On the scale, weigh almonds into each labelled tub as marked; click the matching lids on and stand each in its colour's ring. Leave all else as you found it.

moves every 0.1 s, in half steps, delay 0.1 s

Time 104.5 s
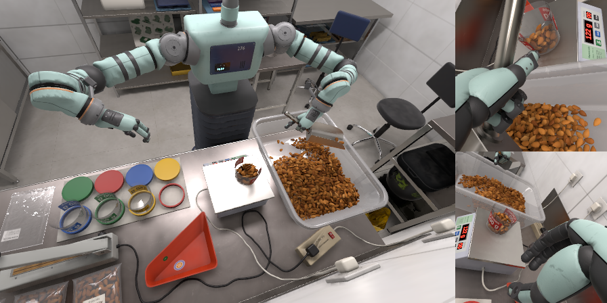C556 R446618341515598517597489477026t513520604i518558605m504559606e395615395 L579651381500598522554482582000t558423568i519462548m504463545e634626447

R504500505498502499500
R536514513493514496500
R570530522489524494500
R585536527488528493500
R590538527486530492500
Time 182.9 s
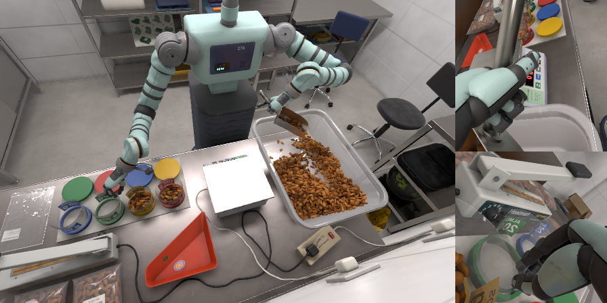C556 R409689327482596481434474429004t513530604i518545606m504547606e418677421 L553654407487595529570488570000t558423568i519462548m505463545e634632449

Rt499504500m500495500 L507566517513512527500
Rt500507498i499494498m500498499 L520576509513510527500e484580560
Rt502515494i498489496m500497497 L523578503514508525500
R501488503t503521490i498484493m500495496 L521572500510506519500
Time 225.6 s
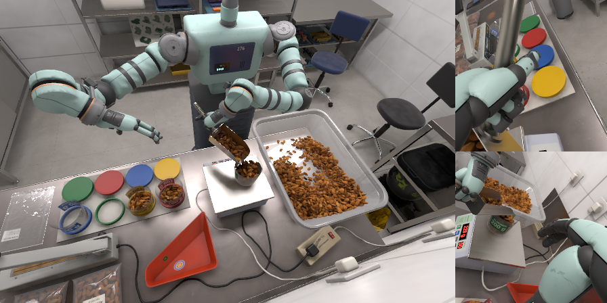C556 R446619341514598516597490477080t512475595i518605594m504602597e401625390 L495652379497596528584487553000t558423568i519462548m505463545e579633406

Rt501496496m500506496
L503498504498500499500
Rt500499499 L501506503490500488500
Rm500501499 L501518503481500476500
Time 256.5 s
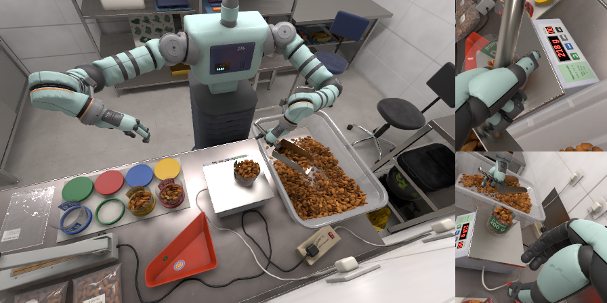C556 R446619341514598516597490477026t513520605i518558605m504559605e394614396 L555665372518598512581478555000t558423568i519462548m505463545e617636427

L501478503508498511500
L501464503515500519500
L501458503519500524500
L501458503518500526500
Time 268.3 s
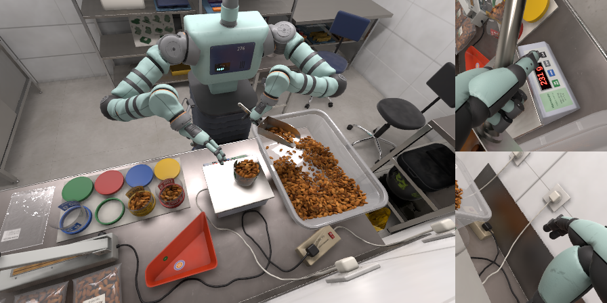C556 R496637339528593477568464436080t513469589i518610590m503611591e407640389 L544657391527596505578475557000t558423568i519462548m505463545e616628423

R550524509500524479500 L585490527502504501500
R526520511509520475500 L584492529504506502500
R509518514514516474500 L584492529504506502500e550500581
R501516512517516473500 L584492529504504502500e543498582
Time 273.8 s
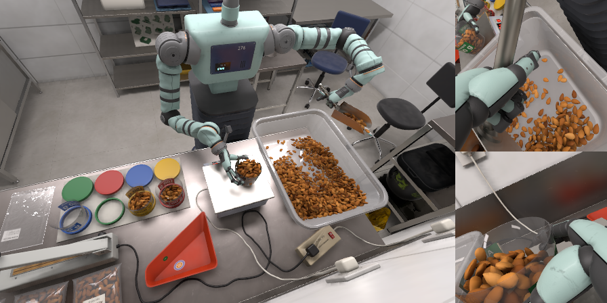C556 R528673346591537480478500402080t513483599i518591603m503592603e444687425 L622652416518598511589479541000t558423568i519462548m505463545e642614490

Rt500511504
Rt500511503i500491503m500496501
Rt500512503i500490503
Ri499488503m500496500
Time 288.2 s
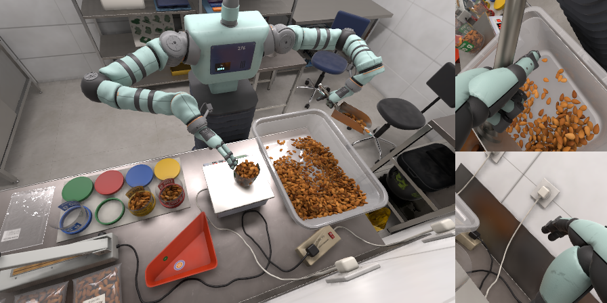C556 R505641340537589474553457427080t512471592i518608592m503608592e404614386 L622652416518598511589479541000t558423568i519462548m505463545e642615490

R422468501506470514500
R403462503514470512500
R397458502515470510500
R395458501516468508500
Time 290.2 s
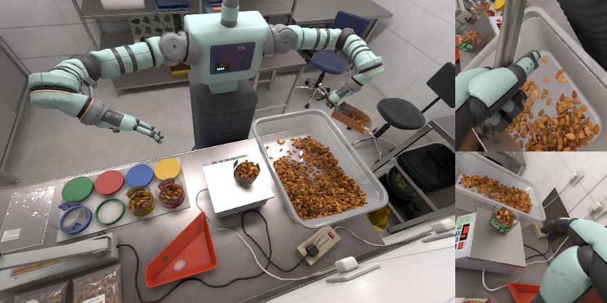C556 R446618341514598517597490477080t512471592i518608592m503608592e393608398 L622652416518598511589479541000t558423568i519462548m505463545e642615490

R496498503498500499500e510530485
Re506522492
hold
hold
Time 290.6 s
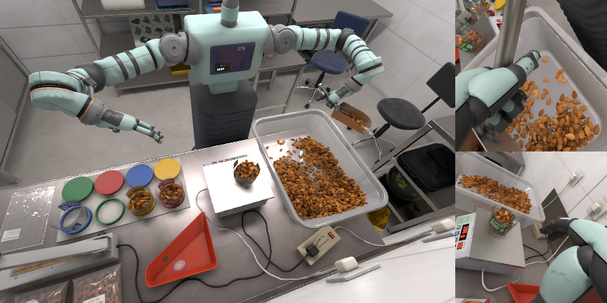C556 R446618341515598516597489477080t512471592i518608592m503608592e395615396 L622652416518598511589479541000t558423568i519462548m505463545e642615490

hold
hold
R499496502
Ri500499501m500500501
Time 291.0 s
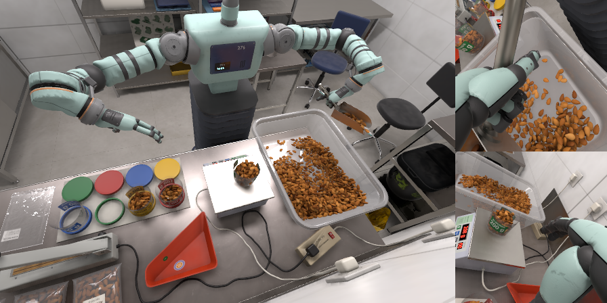C556 R446618341515598516597489477080t512471592i518608592m503608592e395615396 L622652416518598511589479541000t558423568i519462548m505463545e642615490

Rt500504503i500495505m500497503
Rt502510507i500492507m500492507
Rt501515510i500485510m500489509
Rt499515509i500489507m500486509
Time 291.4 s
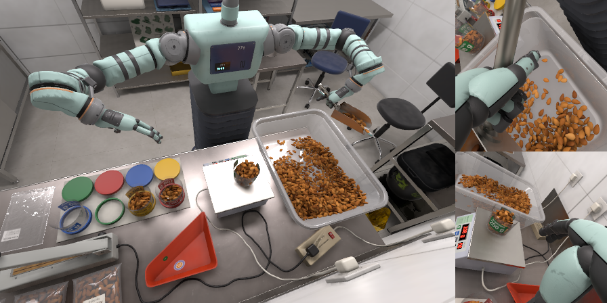C556 R446618341515598516597489477080t513474594i518604596m503606595e395615395 L622652416518598511589479541000t558423568i519462548m505463545e642615490

Rt500511506i500489506
Rm500492504
Rt500502501
hold
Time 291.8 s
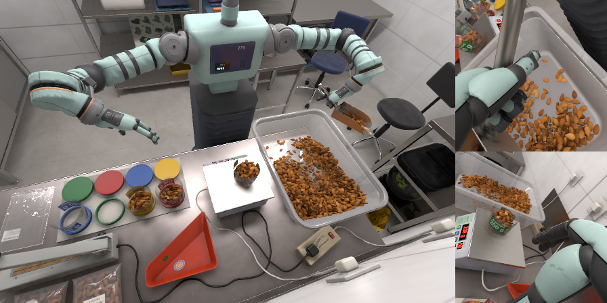C556 R446618341515598516597489477080t513489603i518590604m503592605e395615395 L622652416518598511589479541000t558423568i519462548m505463545e642615490

Rt499505501i500491501m500493500
Rt500511501i500486501m500488500
Rt500512501i500486501m500488500
Rt500513500i500488500m500488500
Rt500512500i500487500m500488500
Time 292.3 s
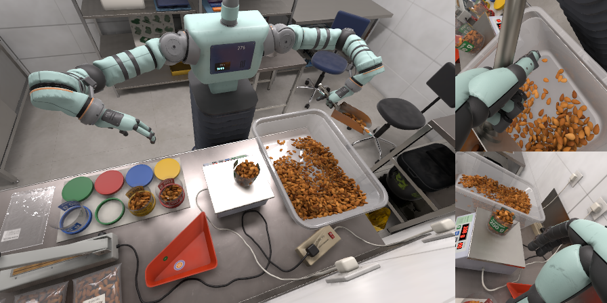C556 R446618341515598516597489477068t513498605i517577605m503581605e395615395 L622652416518598511589479541000t558423568i519462548m505463545e642615490

Rt500512500i500488500m500488500
Rt500513500i500488500m500488500
Rt500512500i500495500m500488500
Rt500505500i500495500m500495500
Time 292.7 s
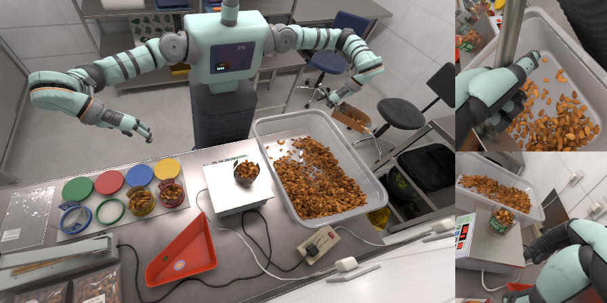C556 R446618341515598516597489477044t513510605i517565605m503569605e395615395 L622652416518598511589479541000t558423568i519462548m505463545e642615490

Rt500503500m500495500
Rt500499500i500499500m500499500
Rt500505499i500496499m500497499
Rt500501500i500499500m500499500
Rt500505499i500496499m500498499
Rt500500501i500502500m500500501
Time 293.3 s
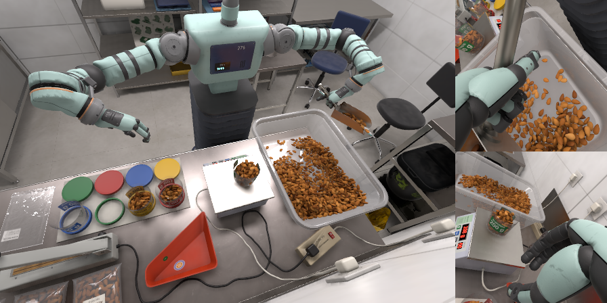C556 R446618341515598516597489477024t513521604i517556605m503558605e395615395 L622652416518598511589479541000t558423568i519462548m505463545e642615490

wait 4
Rt500500499
hold
hold
R501498503
hold
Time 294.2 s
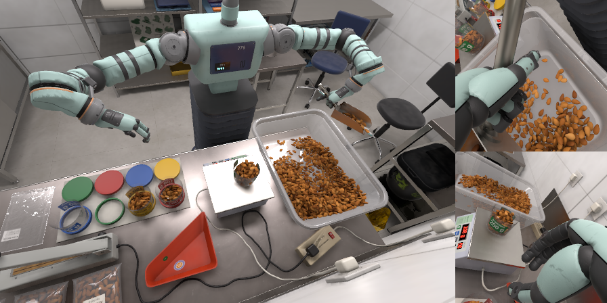C556 R446618341515598516597489477026t513520604i517559605m503559606e395615395 L622652416518598511589479541000t558423568i519462548m505463545e642615490

hold
hold
L462498478502498501500
L425502453503494504500
L410504443503494504500
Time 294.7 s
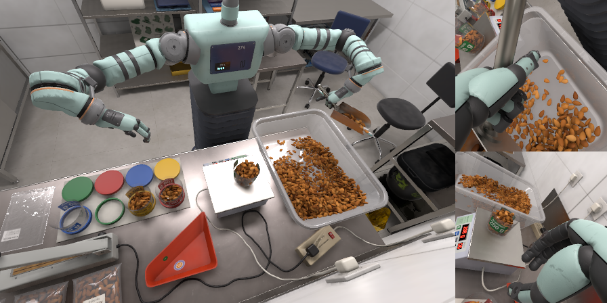C556 R446618341515598516597489477026t513520604i517559605m503559606e395615395 L619653414518598512589479541000t558423568i519462548m505463545e642616487

R497498501 L410504443504494505500
L409502445503494506500e487540409
L411502446502494505500
L413504447502494505500
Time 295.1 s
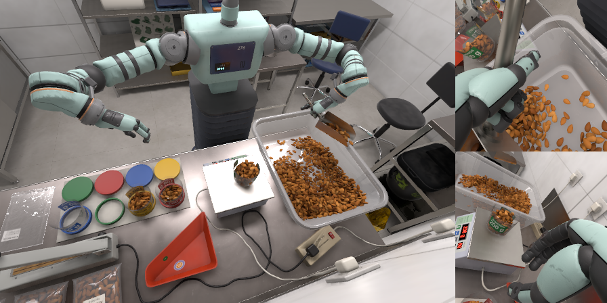C556 R446619341515598516597489477026t513520604i517559605m503559606e395615395 L602654403515598516587480544000t558423568i519462548m505463545e641623468

L411502446502492505500
L411502446502492505500
L412504444502494505500
L412504444502494505500e449524418
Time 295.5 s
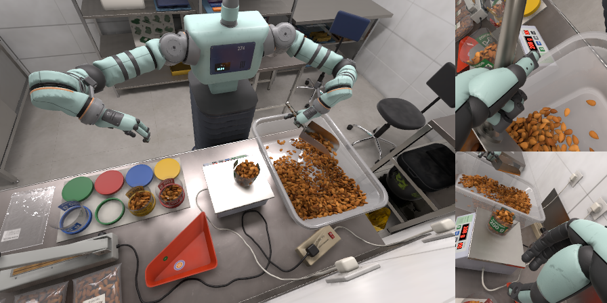C556 R446618341515598516597489477026t513520604i517559605m503559606e395615396 L580656389510597521586481548000t558423568i519462548m505463545e634628449

L411504446502492505500e444522422
L413504447502492505500e441516428
L420504450500494504500
L450500471498496504500
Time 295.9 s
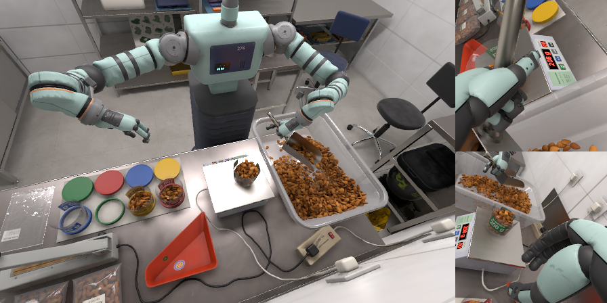C556 R446619341515598516597489477026t513520604i517559605m503559606e395615396 L561658377505597525584482552000t558423568i519462548m505463545e622632431

hold
L501496503
hold
hold
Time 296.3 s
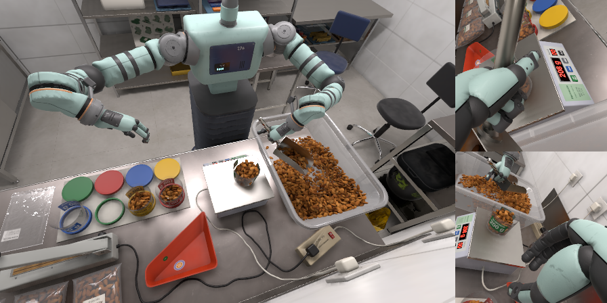C556 R445619341515598516597489477026t513520604i517559605m503559606e394615396 L554658372503597525583484553000t558423568i519462548m505463545e618632427

hold
L502496501
L504496502
hold
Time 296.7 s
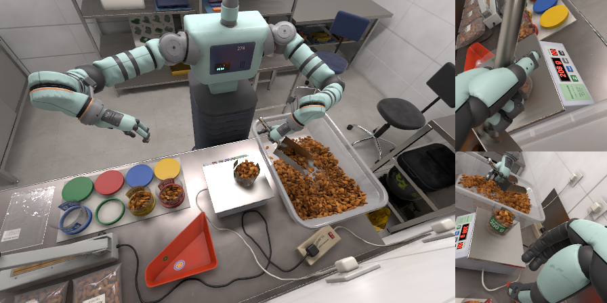C556 R445619341515598516597489477026t513520604i517559605m503559606e395615396 L554658372503597525583484553000t558423568i519462548m505463545e618632427

hold
hold
hold
L501484503507500508500
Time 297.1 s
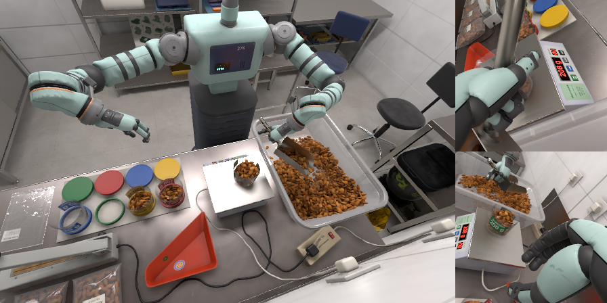C556 R446618341515598516597489477026t513520604i517559605m503559606e395615396 L555658372503597524583484553000t558423568i519462548m505463545e618632427

L500472504512500516500
L500468504515500519500
L504472502513500518500
L531482480508500511500
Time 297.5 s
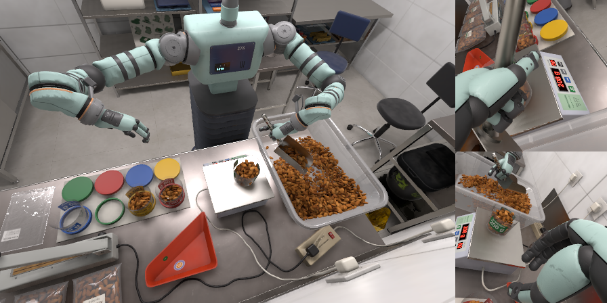C556 R445619341515598516597489477026t513520604i517559605m503559606e395615396 L554654373493594532584488552000t558423568i519462548m505463545e618631426

L551492464503500504500
L511496497
L466496530
L493496510
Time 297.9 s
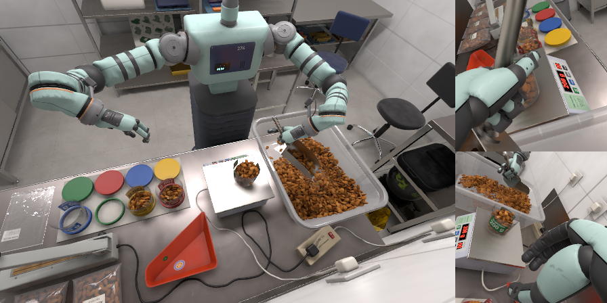C556 R446619341515598516597489477026t513520604i517559605m503559606e395615396 L559652369488592536585491552000t558423568i519462548m505463545e618630426

L535496478
L508496498
L462498532
L463498535
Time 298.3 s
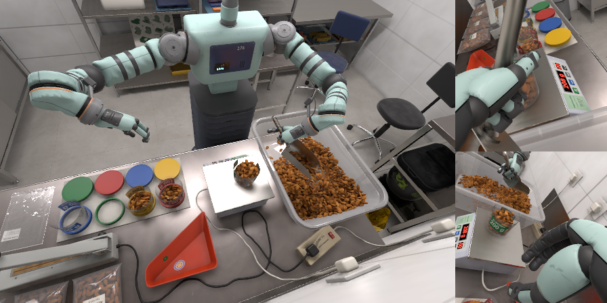C556 R445618341515598516597489477026t513520604i517559605m503559606e394615396 L558652369488593536585491552000t558423568i519462548m505463545e618629426

hold
hold
L501496503
hold
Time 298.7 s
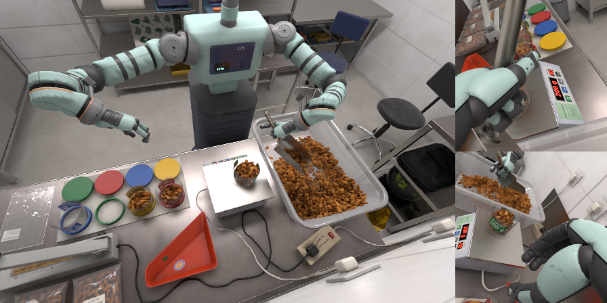C556 R445618341515598516597489477026t513520604i517559605m503559606e394615396 L554652373489593536585490552000t558423568i519462548m505463545e618630426

hold
hold
hold
L533496477e494502494
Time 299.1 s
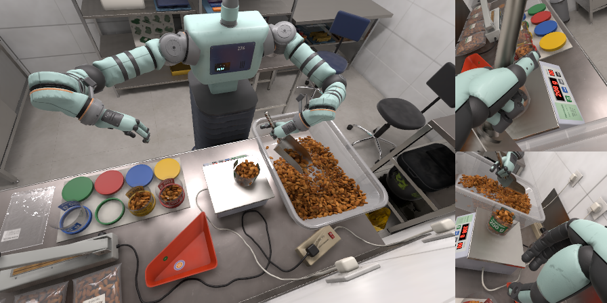C556 R446619341515598516597489477026t513520604i517559605m503559606e395615396 L554652373488593536585490552000t558423568i519462548m505463545e618630426

L554494459
L513496493
L462496534
L461496536
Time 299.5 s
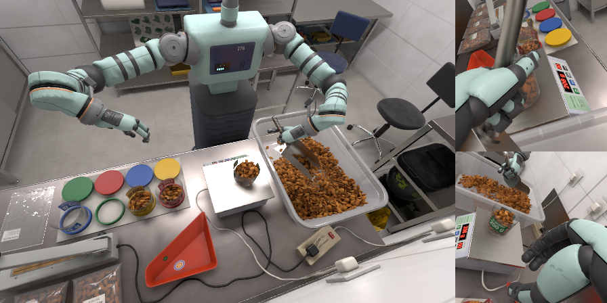C556 R446619341515598516597489477026t513520604i517559605m503559606e395615396 L559652369488592536585491552000t558423568i519462548m505463545e618630425

hold
hold
hold
hold
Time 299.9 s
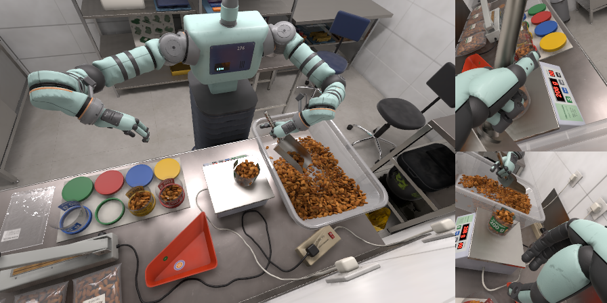C556 R445618341515598516597489477026t513520604i517559605m503559606e394615396 L553652373489593536585490552000t558423568i519462548m505463545e618631426

hold
L500496504
hold
hold
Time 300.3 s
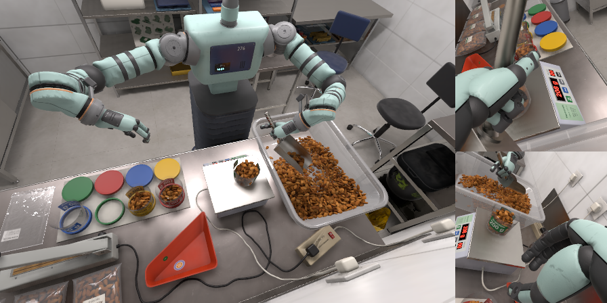C556 R446619341515598516597489477026t513520604i517559605m503559606e395615396 L553652373488593536585490552000t558423568i519462548m505463545e618631426

L500508504490500488500
L500518504481500476500
L500520504477500472500
L497520505477500472500
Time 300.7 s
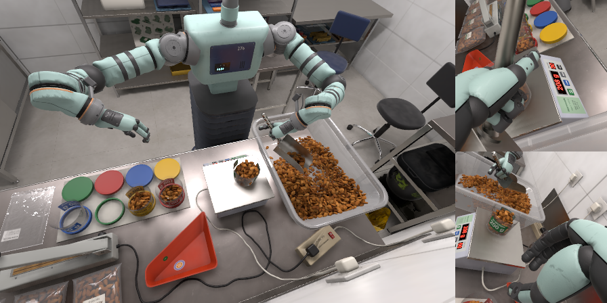C556 R446619341515598516597489477026t513520604i517559605m503559606e395615396 L553655373497595530584486553000t558423568i519462548m505463545e618631426

L496522507478500473500
L497522505477500472500
L497522505477500472500
L493520505478500473500
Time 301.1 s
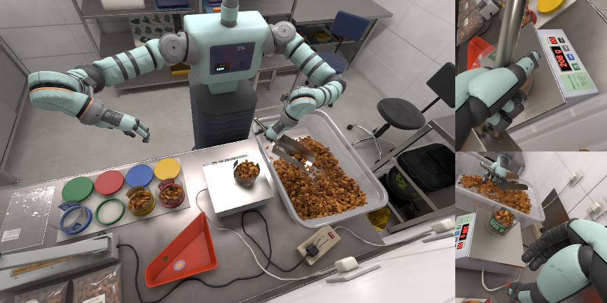C556 R445618341515598516597489477026t513520604i517559605m503559606e395615396 L553660373518598513580478556000t558423568i519462548m505463545e618630426

L471514507484502480500e476508481
L446506507490502488500
L424500507494500494500
L409496508
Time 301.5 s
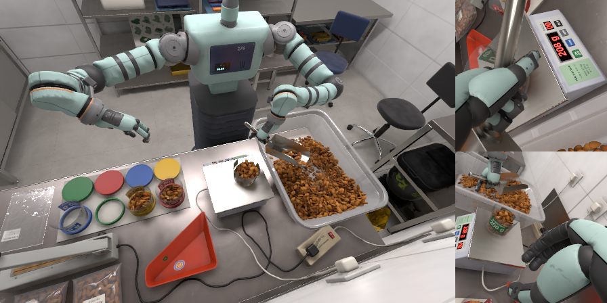C556 R446618341515598516597489477026t513520604i517559605m503559606e395615396 L547664374533595502577473558000t558423568i519462548m505463545e613631421

L404494510
L404494510e425496458
L404494510e420498462
L407494509e418494467
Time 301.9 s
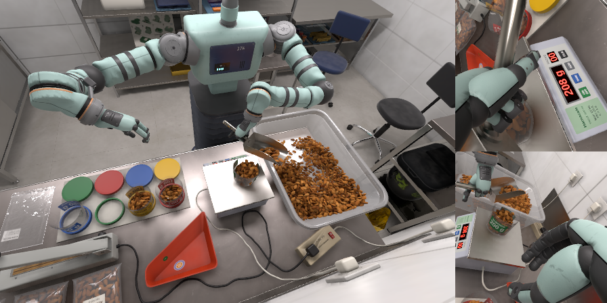C556 R445619341515598516597489477026t513520604i517559605m503559606e395615396 L526664375534594501576472559000t558423568i519462548m505463545e598629411

L407494509e418492472
L408494507e416492478
L418492509502500505500e428496486
L437488507508500511500
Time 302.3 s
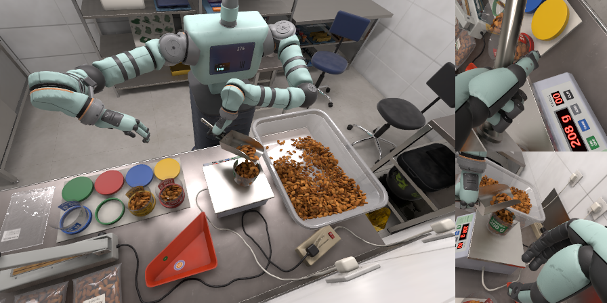C556 R445619341515598516597489477026t513520604i517559605m503559606e395615396 L505664376534594501576472559000t558423568i519462548m505463545e580627405

L468484505514500521500
L492482502516502525500
L504488502511500517500
hold
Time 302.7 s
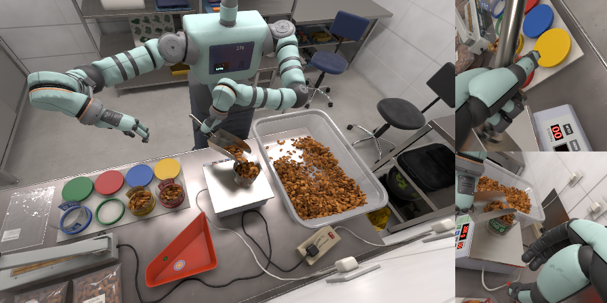C556 R445619341515598516597489477026t513520604i517559605m503559606e395615395 L496661377524597509579475557000t558423568i519462548m505463545e575628405

L501496503
hold
hold
hold
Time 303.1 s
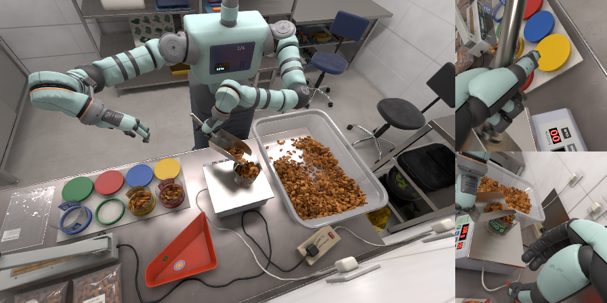C556 R445619341515598516597489477026t513520604i517559605m503559606e395615396 L496661377519597512580477556000t558423568i519462548m505463545e575629405

L504496505
hold
hold
hold
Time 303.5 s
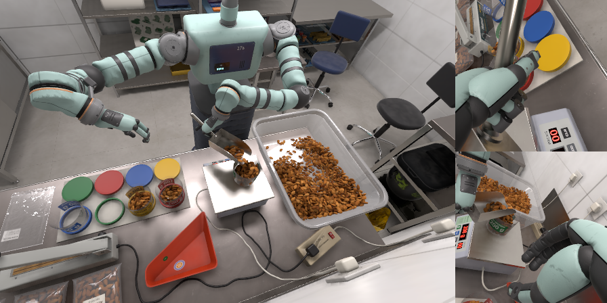C556 R446618341515598516597489477026t513520604i517559605m503559606e395615396 L496661377519597512580478556000t558423568i519462548m505463545e576629405

hold
L504480500508500511500
L508464498517500523500
L511460497521500529500
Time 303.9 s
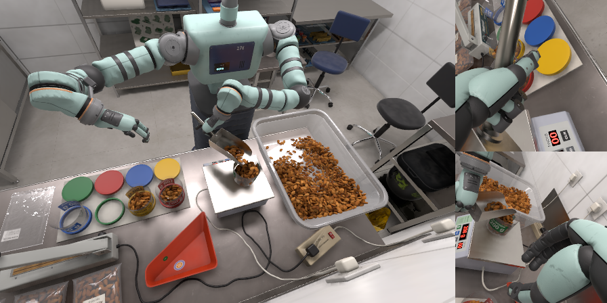C556 R445619341515598516597489477026t513520604i517559605m503559606e395615396 L496658377513598516581480555000t558423568i519462548m505463545e576629405

L511460497521500529500
L509460496520500526500
L506464497519498524500
L501476503512498516500
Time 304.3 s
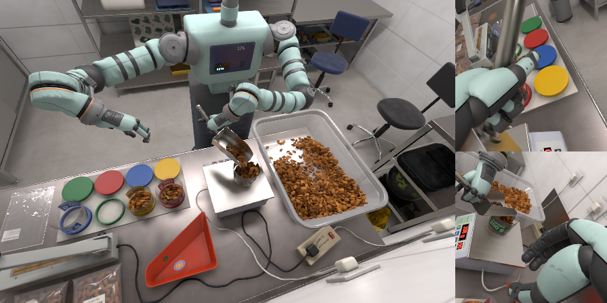C556 R446618341515598516597489477026t513520604i517559605m503559606e395615396 L497650376493595532585489552000t558423568i519462548m505463545e581632406

L493490510
L484496517
L484496517
L515496492e500506500
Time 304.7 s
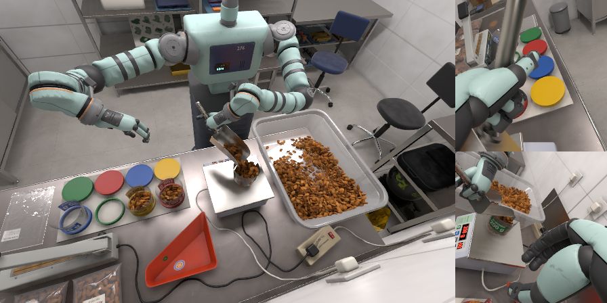C556 R445619341515598516597489477026t513520604i517559605m503559606e395615396 L495649378488593535585491552000t558423568i519462548m505463545e581633407

L543498471
L512498495
L465496531
L462496534
